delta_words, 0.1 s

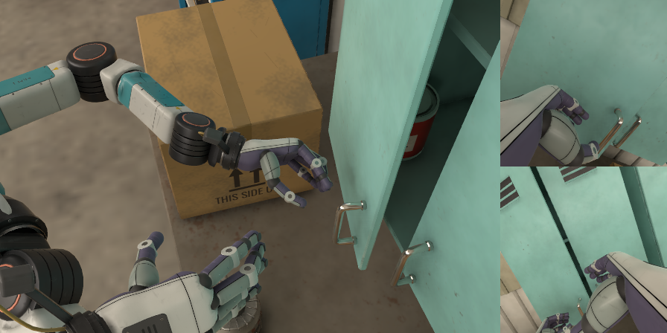R -68 475 260, 24 39 89, 96 -22 -16, 93, tips 15 -10 122, 21 103 119, 4 105 123, -13 105 119, -28 101 98. L 74 687 467, 58 31 -75, -80 8 -59, 38, tips 15 -22 122, 21 -74 123, 4 -74 123, -12 -75 120, -27 -76 107. Camera 1231, -3 80 60, 100 4 0

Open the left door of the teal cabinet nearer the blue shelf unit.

R right 0 L right 17 down 3 near 18 tipaway 2 cw 3 tipleft 6 open 1t500500500i500500500m500500500r500500500l500500500
